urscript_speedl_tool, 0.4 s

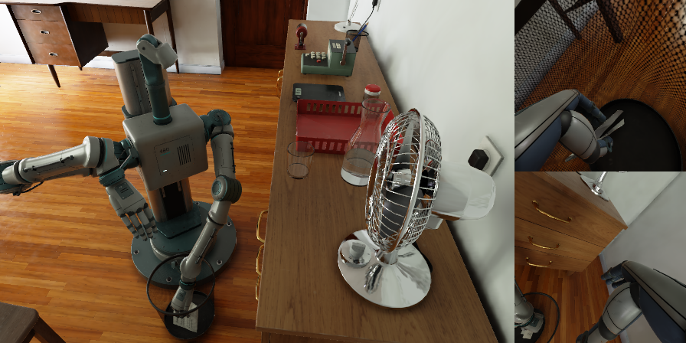R -316 705 604, 0 100 0, 73 0 -68, 93, tips 15 -10 122, 21 103 119, 4 105 123, -13 105 119, -28 102 98. L -290 1308 660, 8 98 17, 47 -19 86, 28, tips 15 -26 122, 21 -69 123, 4 -69 123, -13 -70 120, -28 -72 108. Camera 1429, 1 65 76, 100 -1 0

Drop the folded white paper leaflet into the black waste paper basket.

speedl(in_tool([0.000, 0.000, 0.000, 0.00, 0.00, 0.00]), a=5) # right
rq_move(0) # right
set_thumb([0.000, 0.000, 0.000]) # right
set_index([0.000, 0.000, 0.000]) # right
set_middle([0.000, 0.000, 0.000]) # right
set_ring([0.000, 0.000, 0.000]) # right
set_little([0.000, 0.000, 0.000]) # right
speedl(in_tool([-0.007, 0.053, 0.017, -0.39, -0.01, 0.00]), a=5) # left
rq_move(179) # left
set_thumb([0.000, 0.000, 0.000]) # left
set_index([0.000, 0.000, 0.000]) # left
set_middle([0.000, 0.000, 0.000]) # left
set_ring([0.000, 0.000, 0.000]) # left
set_little([0.000, 0.000, 0.000]) # left
